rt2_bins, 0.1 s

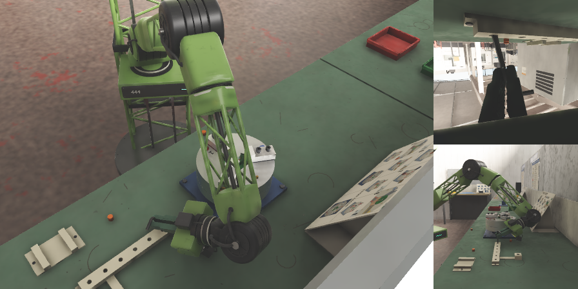R 884 7 60, -45 -83 -33, 89 -40 -22, 6. Base. Camera 1395 79 838, -69 10 -72, 12 99 2

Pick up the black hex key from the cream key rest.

0 128 128 128 128 129 128 186 128 128 128
